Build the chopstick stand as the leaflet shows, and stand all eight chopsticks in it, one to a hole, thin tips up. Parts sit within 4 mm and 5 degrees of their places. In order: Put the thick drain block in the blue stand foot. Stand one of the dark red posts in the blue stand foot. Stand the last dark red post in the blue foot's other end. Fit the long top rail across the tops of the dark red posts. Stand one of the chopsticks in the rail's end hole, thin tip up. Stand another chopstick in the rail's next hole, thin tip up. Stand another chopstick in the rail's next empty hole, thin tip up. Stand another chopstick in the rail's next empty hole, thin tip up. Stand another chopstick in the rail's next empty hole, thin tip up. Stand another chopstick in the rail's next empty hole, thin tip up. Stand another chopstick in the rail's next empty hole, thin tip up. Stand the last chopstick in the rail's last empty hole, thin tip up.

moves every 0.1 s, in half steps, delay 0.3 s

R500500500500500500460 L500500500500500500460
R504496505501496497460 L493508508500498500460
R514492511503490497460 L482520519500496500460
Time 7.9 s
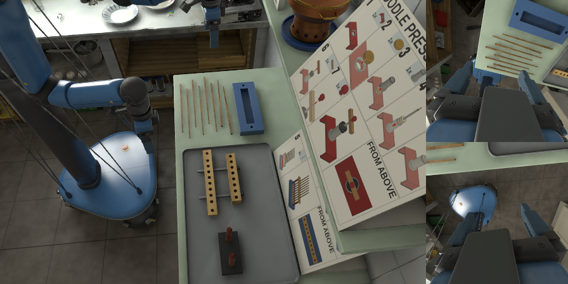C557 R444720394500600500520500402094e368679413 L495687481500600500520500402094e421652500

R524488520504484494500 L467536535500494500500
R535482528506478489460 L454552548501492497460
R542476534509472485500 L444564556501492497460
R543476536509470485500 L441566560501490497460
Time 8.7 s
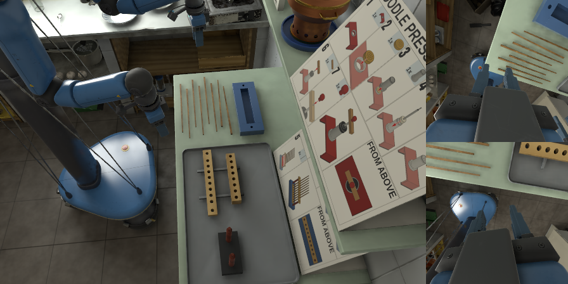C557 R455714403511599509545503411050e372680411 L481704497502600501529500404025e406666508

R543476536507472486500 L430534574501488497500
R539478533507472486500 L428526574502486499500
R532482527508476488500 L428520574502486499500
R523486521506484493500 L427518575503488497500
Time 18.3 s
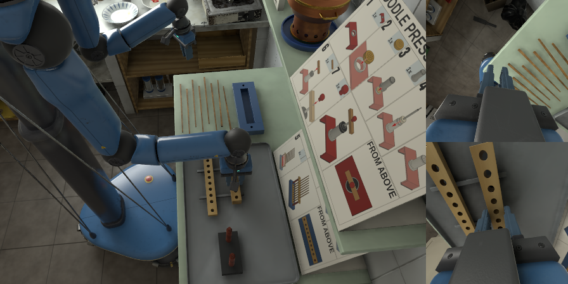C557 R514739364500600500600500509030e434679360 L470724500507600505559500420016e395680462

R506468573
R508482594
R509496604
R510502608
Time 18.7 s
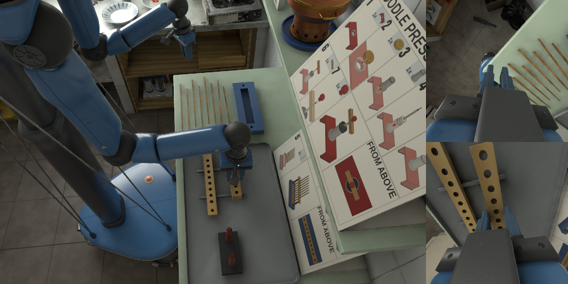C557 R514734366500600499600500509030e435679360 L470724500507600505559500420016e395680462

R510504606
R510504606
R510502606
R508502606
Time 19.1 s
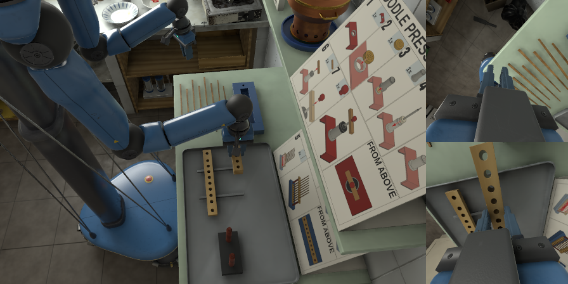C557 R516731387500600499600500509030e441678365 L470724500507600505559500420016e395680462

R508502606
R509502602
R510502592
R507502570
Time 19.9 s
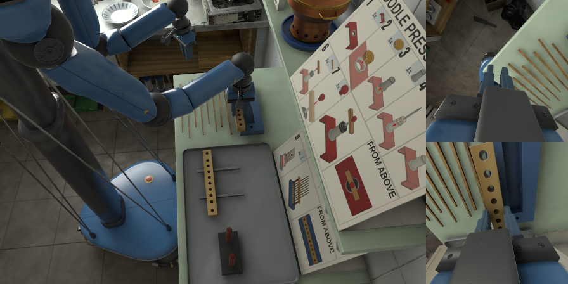C557 R520733433500600499600501509030e457670385 L470724500507600505559500420016e395680462

R498500498
hold
hold
R515498512503500494500
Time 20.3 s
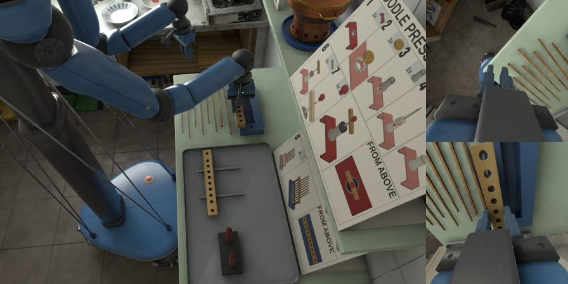C557 R520733436500600500600500509030e458669387 L470724500507600505559500420016e395680462

R529498524503500490500
R533498527504500488500
R531500524506500487500
R524500519506500487500
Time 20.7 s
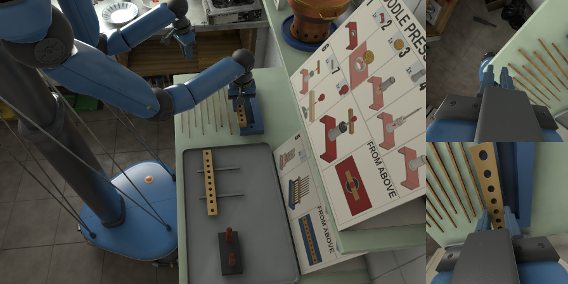C557 R522733438502600501600498509030e458668387 L470724500507600505559500420016e395680462

R517498512504500488500
R509500507
R504504503
R502506502
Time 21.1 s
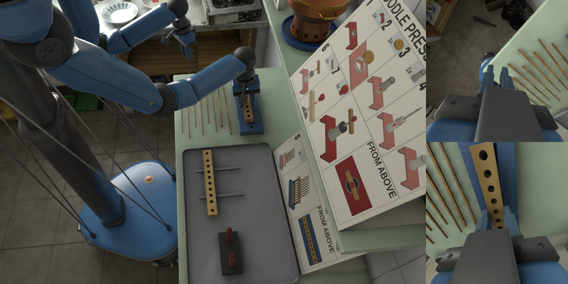C557 R528733443511599504599488509030e460667389 L470724500507600505559500420016e395680462

R500508500
R498506498
R497504496500500502500
R500506498496500514500
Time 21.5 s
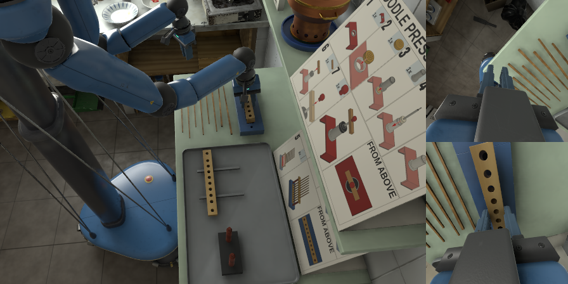C557 R529734443513599504599487509030e461666390 L470724500507600505559500420016e395680462

R504508501490500527500
R502506500493500521500
R500502500
hold
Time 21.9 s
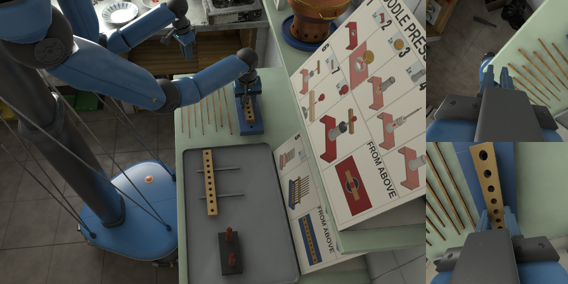C557 R529736443506600502599494509030e463665391 L470723500507600505559500420016e395680462

hold
hold
hold
R500510500
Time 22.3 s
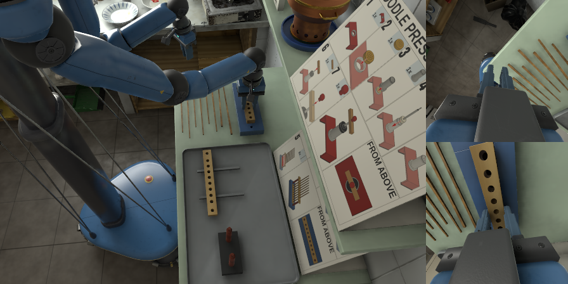C557 R530737443499600500600501509030e469660395 L470724500507600505559500420016e395680462

R500520500498500500500
R500518502
R500510502500500500516
R500504500
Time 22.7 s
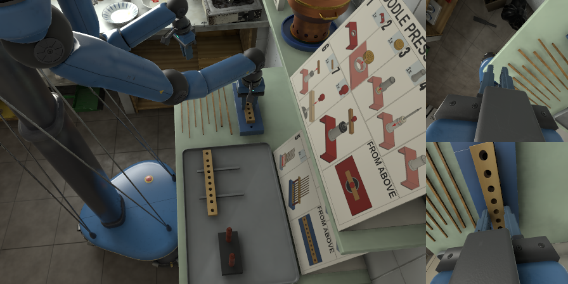C557 R530738443500600500600500509030e469659395 L470724500507600505559500420016e395680462

hold
hold
hold
hold
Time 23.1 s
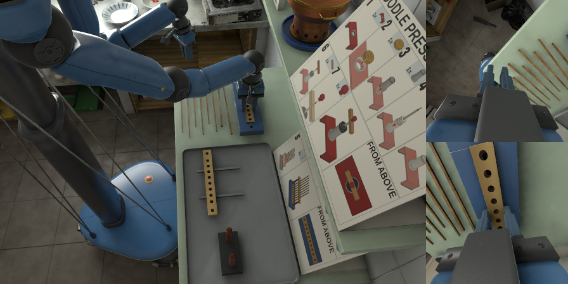C557 R530740443500600499600500509030e470658396 L470724500507600505559500420016e395680462

hold
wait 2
R500480498
R499460494500502500500
R495448475502510498500
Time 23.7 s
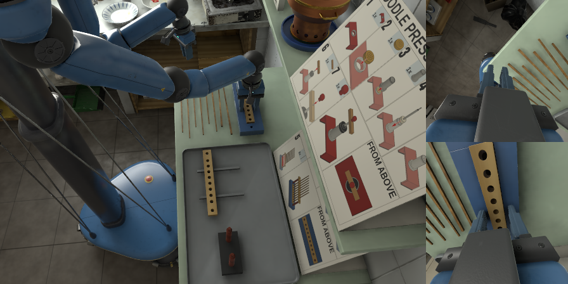C557 R530740443500600499600500509046e470658396 L470724500507600505559500420016e395680462

R490444450504518497500
R484458425504526497500
R482476409504532497500
R481486403507534495500
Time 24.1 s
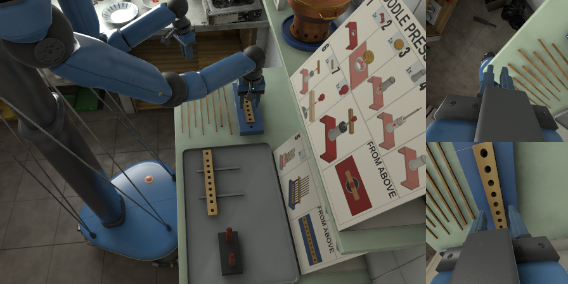C557 R530733441501600500600499506046e467662392 L470724500507600505559500420016e395680462

R481490403507534495500
R483490403505534495500
R483488403505534495500
R483488403507534495500
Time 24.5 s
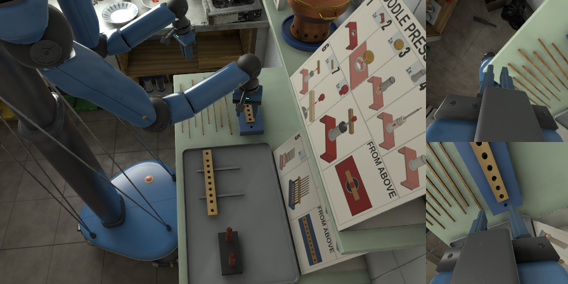C557 R526726423505600504599496484046e455672378 L470724500507600505559500420016e395680462

R483488403507534495500
R481488403505534495500
R480488405504534497500
R482488405504534497500
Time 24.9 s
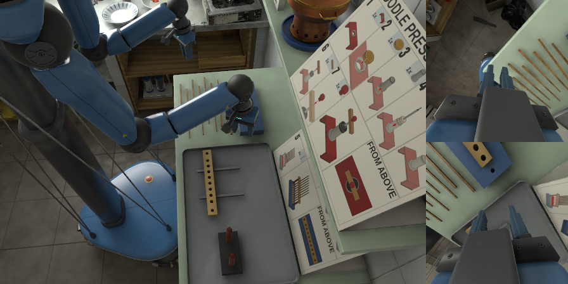C557 R522724404510599507592494461046e443678367 L470724500507600505559500420016e395680462

R483488403505534495500
R482488405505534495500
R482488405507534495500
R483486403507534495500
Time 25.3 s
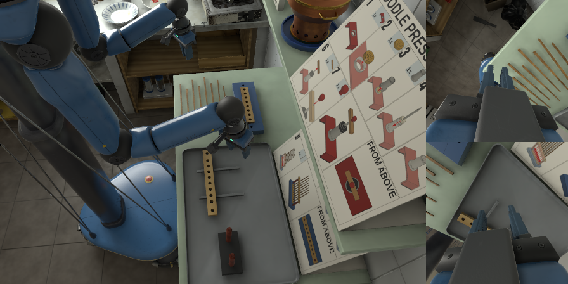C557 R518721380516598509576493436046e431680361 L470724500507600505559500420016e395680462

R483486403505534495500
R483488403505534495500
R485488403505534495500
R485488403505534495500
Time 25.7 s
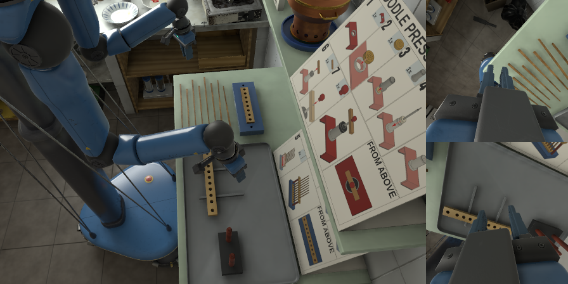C557 R514718358523597509557495418046e423680359 L470724500507600505559500420016e395680462

R485486403505534495500
R484488407505532495500
R485490415504528497500
R488492436502522498500
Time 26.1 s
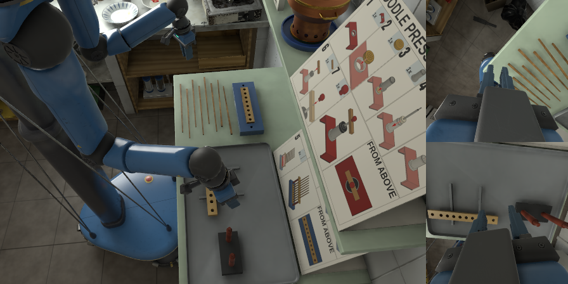C557 R510715337529595507533497406046e421680360 L470724500507600505559500420016e395680462

R493494461500514498500
R498496482500506498500
hold
R500500500
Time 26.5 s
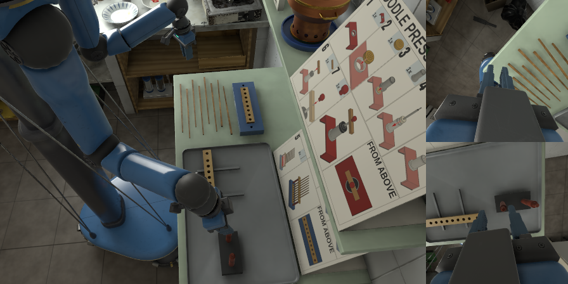C557 R507712319533594504512500401046e423680359 L470724500507600505559500420016e395680462

hold
R500502500
R504514501
R506528501
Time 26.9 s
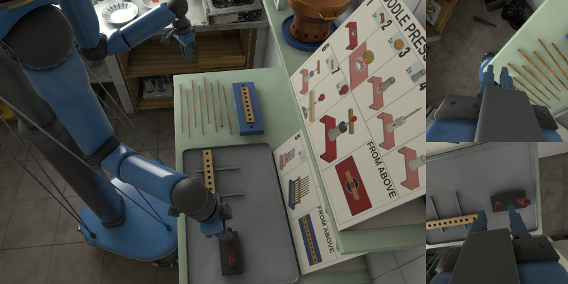C557 R506712316534594503510500400046e424680359 L470724500507600505559500420016e395680462

R510542503
R514548504
R512540502
R508526499
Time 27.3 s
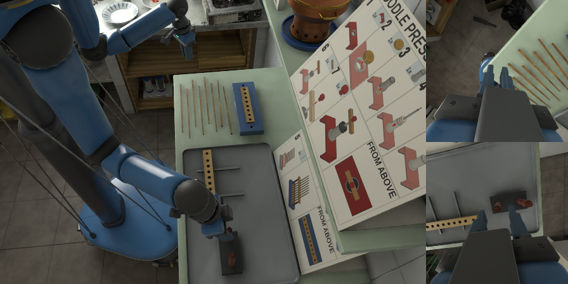C557 R507715316534594503510500400046e424680359 L470724500507600505559500420016e395680462

R504512501
R502504500
R500500500
R500498500500500500460
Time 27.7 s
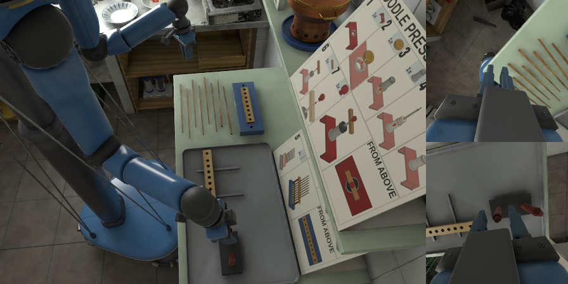C557 R509724317534594503510500400046e424680359 L470724500507600505559500420016e395680462

R500498500500500500460
R500500500500500500460
hold
R500500500500500500460
R500498500500500500472
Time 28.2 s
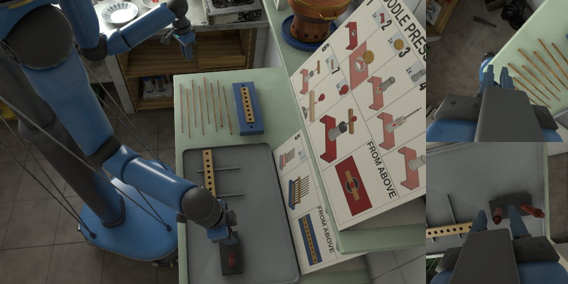C557 R510725317534594503510500400046e424680359 L470724500507600505559500420016e395680462

hold
hold
hold
hold
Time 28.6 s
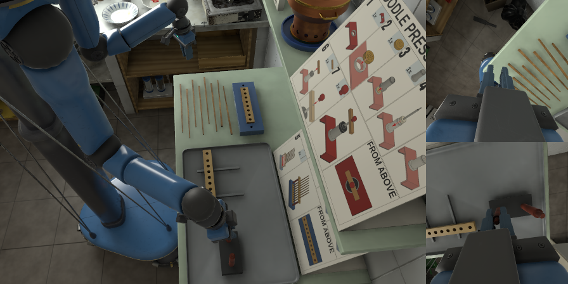C557 R510725317534594503510500400015e424680359 L470724500507600505559500420016e395680462

R500478500
R499458504
R502450531
R506454559
R509472586
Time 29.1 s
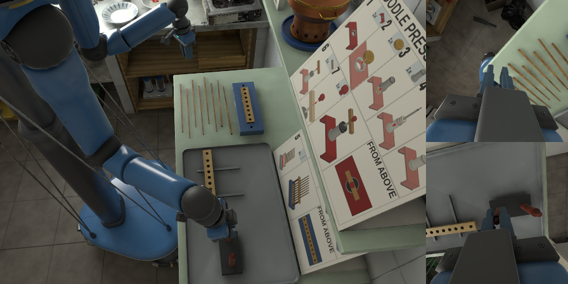C557 R510721317534594503510500400014e424680359 L470724500507600505559500420016e395680462

R511490602
R512498607
R514500607
R514502607
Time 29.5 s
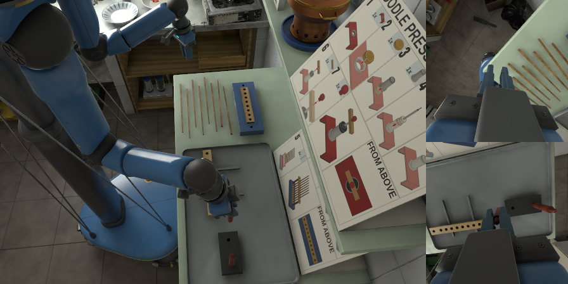C557 R511713332534594503510499400014e422680360 L470724500507600505559500420016e395680462

R512502607
R512500607
R514500607
R514502607
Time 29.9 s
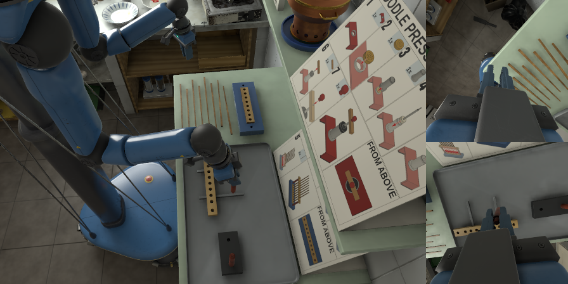C557 R514714355534594503510499400014e418680360 L470724500507600505559500420016e395680462

R512500608
R512500608
R514500607
R514500607
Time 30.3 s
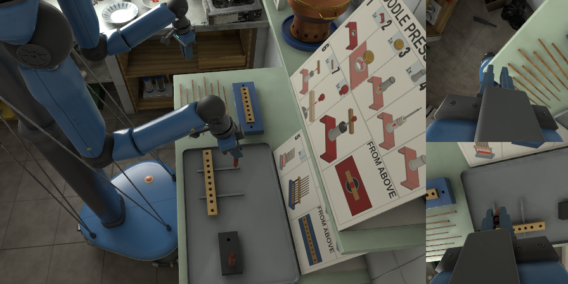C557 R517714379534594503510499400014e421680359 L470724500507600505559500420016e395680462

R512500607
R512500607
R512500607
R512498607
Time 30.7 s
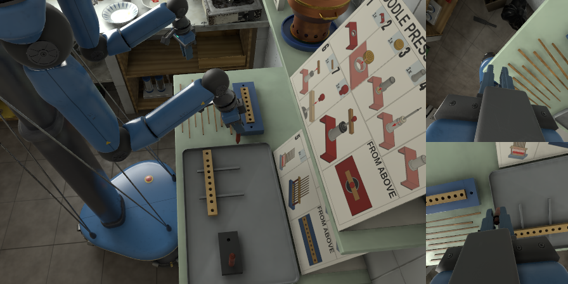C557 R520714403534594503510499400014e431680363 L470724500507600505559500420016e395680462

R512498607
R512500607
R512500607
R512498607
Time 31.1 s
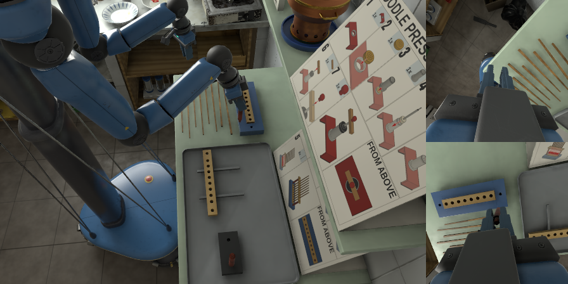C557 R522714427534594503510500400014e441677373 L470724500507600505559500420016e395680462

R512498607
R512498607
R513500603
R511504588
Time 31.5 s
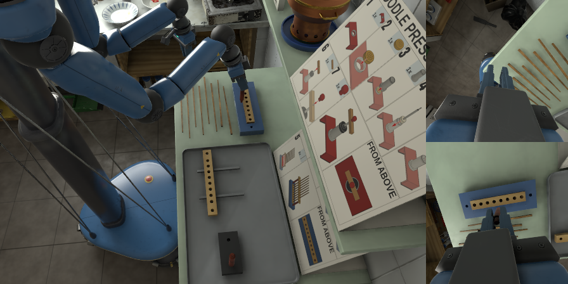C557 R525714450534594503510499400014e451671388 L470724500507600505559500420016e395680462

R507510570
R503518537
R501522510
R502514498
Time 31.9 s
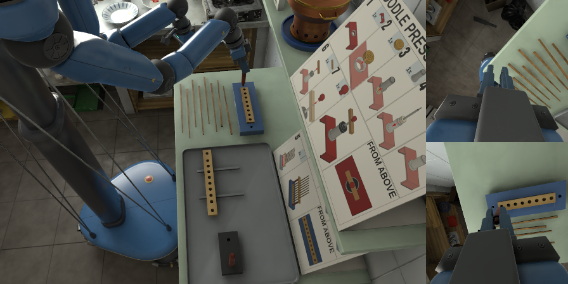C557 R528715472534594503510499400014e459659405 L470724500507600505559500420016e395680462

hold
R500500498
hold
hold
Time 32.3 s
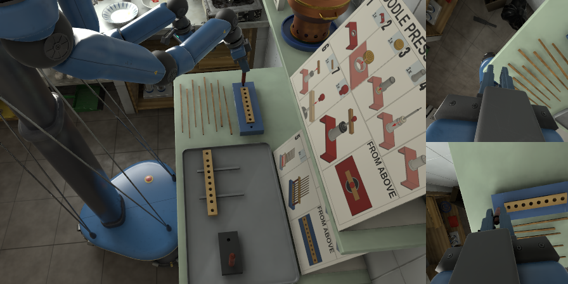C557 R528718475534594503510500400014e461655409 L470724500507600505559500420016e395680462

hold
R502500500
R502502498
R500504498
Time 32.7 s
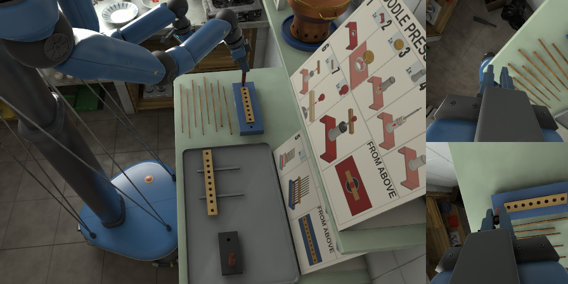C557 R528719475534594503510500400014e461656409 L470724500507600505559500420016e395680462

R498508500
R498510500
R500512500
R500516500
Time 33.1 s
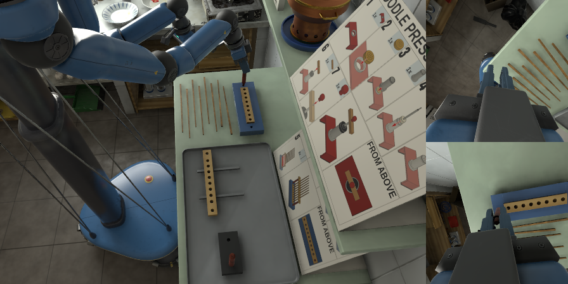C557 R528719475534594503510500400014e461655409 L470724500507600505559500420016e395680462

R500514500
R500510500
R500506500
hold
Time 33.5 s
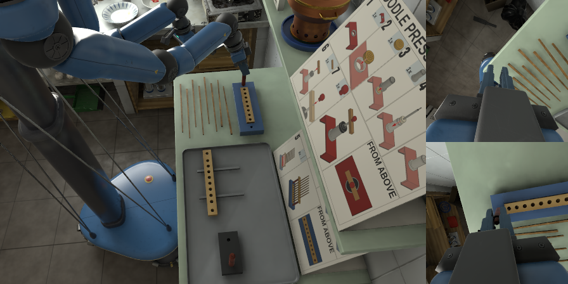C557 R528723475534594503510500400014e461655409 L470724500507600505559500420016e395680462

hold
R500500500500500500522
hold
hold
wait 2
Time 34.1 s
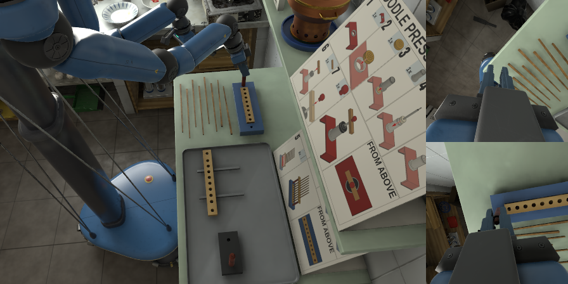C557 R528724475534594503510500400014e461655410 L470724500507600505559500420016e395680462

hold
hold
hold
hold
